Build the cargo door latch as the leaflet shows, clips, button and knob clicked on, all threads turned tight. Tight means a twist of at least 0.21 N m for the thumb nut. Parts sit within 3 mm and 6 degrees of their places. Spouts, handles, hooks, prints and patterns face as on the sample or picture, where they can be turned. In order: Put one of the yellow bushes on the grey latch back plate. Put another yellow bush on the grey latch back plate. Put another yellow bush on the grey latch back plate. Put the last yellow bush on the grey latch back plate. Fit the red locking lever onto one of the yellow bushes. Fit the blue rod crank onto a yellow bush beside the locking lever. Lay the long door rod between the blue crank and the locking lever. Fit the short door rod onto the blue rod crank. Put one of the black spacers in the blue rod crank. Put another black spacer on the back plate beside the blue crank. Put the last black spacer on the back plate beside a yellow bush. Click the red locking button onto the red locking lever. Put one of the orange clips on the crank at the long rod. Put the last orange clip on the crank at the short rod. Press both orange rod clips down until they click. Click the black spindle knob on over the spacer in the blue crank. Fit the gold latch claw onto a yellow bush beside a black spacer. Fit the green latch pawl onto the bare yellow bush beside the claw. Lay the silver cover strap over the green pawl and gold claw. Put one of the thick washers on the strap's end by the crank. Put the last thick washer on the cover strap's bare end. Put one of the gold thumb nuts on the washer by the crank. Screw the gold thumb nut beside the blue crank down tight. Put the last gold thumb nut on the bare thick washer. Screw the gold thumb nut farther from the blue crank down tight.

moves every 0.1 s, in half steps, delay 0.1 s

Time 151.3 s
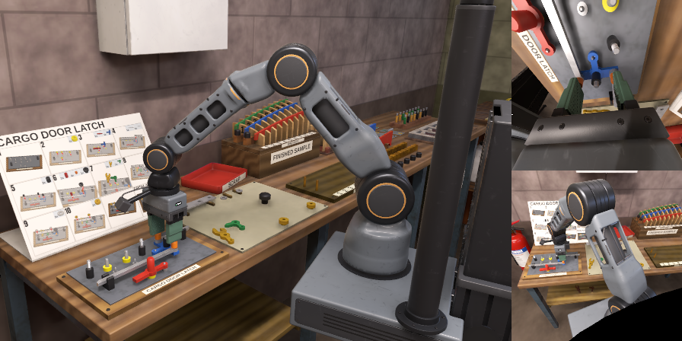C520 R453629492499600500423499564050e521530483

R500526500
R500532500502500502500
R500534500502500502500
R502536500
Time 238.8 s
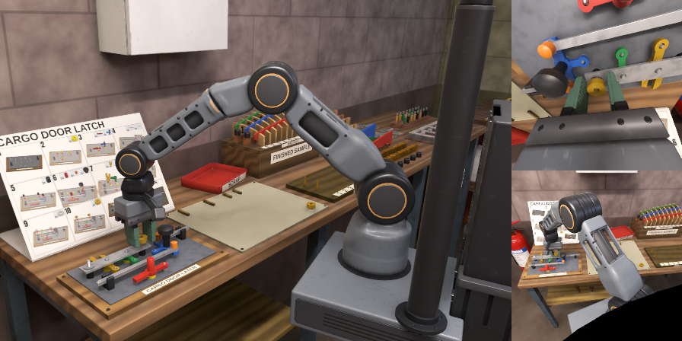C520 R440631489501600499434500425032e512539482

hold
hold
hold
R500500500500508502500
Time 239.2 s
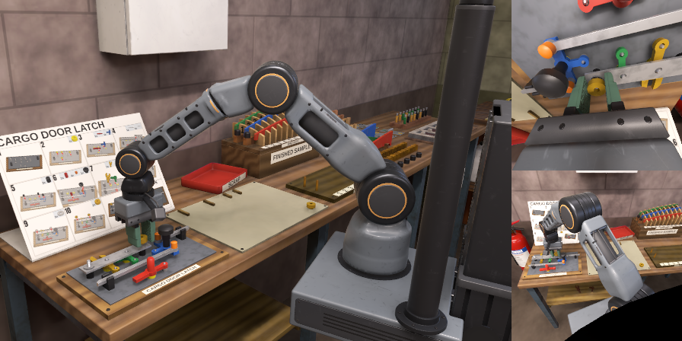C520 R440631489501600500434500425026e512539482

R500500500500548502500
R500500500500590500500
R500500500500612500500
R500500500500616500500
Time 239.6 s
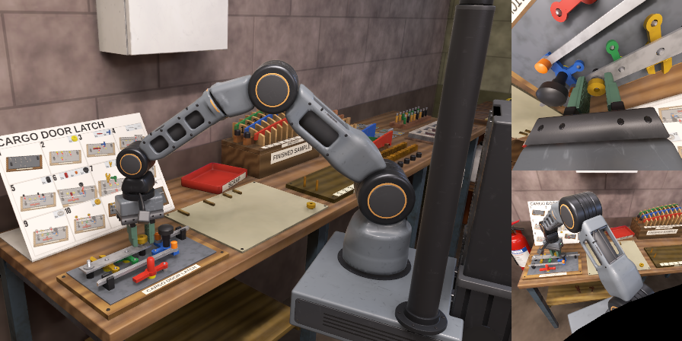C520 R440631489500600499405500469026e512539482

R500500500500616500500
R500500500500616500500
R500500500500614500500
R500500500500616500500
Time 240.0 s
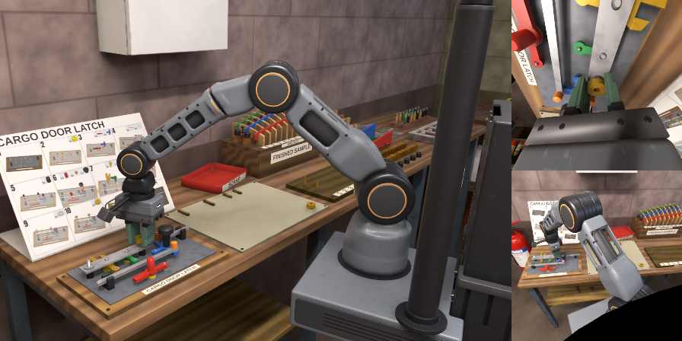C520 R440631489499600499413500549026e513539482

R500500500500618500500
R500500500500616498500
R500500500500616498500
R500500500502616500500
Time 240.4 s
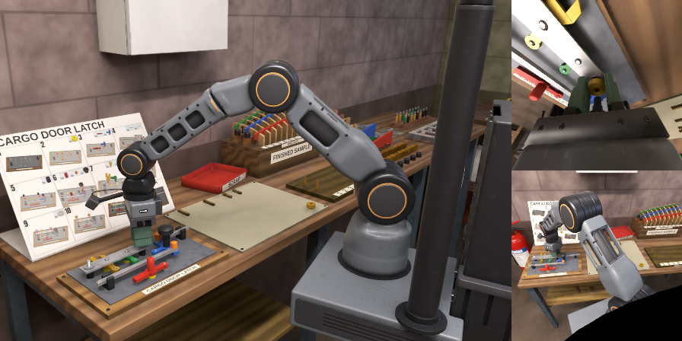C520 R440631489499600500478500598026e513539482

R500500500502618500500
R500500500500616500500
R500500500500616500500
R500500500502614498500
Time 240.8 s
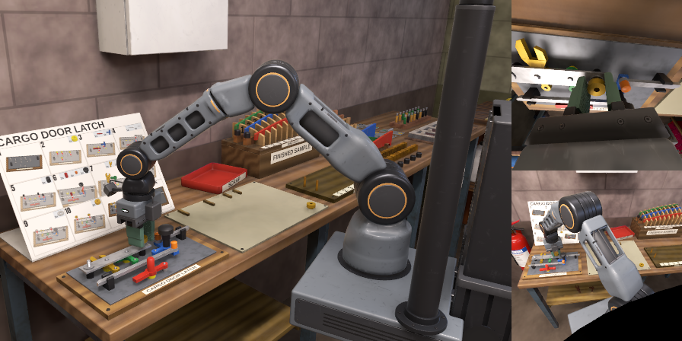C520 R440631489499600500558500581026e513539482

R500500500502616498500
R500500500502618500500
R500500500502618500500
R500500500500616500500
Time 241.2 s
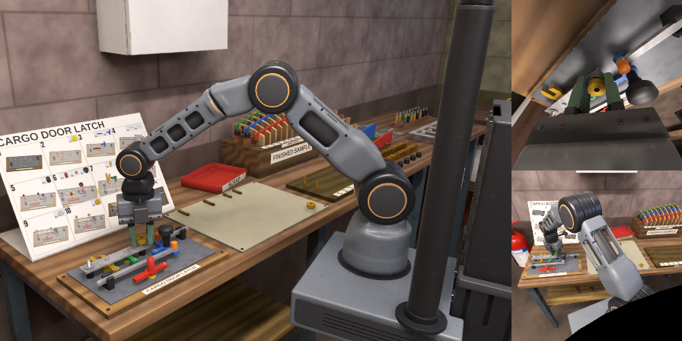C520 R440631489500600501599500511026e512539482

R500500500500616500500
R500500500500616498500
R500500500500618498500
R500500500500616498500
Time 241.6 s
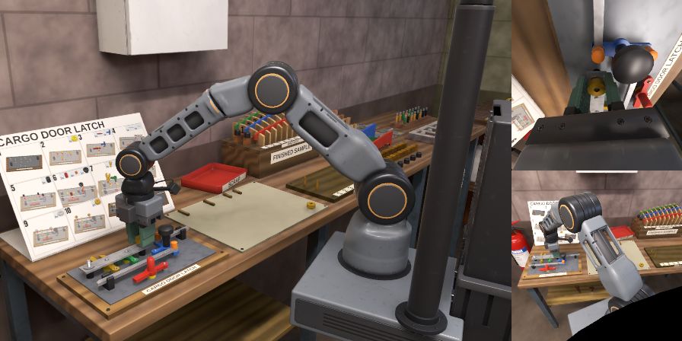C520 R440631489501600500575500434026e512539482

R500500500500618500500
R500500500500610500500
R500500500500570500500
R500500500500528498500
